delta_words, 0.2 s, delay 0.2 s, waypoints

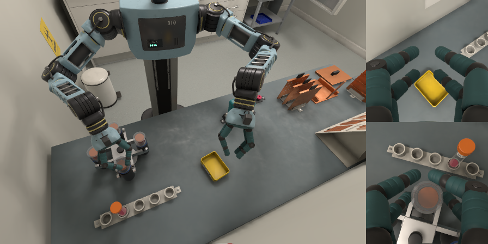R -186 574 217, 41 75 -52, -78 -1 -63, 8, tips 19 -15 128, 19 9 127, -19 29 131, -19 -29 131. L 173 495 234, -16 69 -70, -98 0 22, 19, tips 19 18 131, 19 -18 131, -19 -18 131, -19 18 131. Base. Camera 1541, 3 82 57, 100 -4 0

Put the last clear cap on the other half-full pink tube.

R down 12 away 1 tipaway 0 close 1t500500500i500500500m500483495r500517495 L right 0t500500500i500500500m500500500r500500500 B500500500
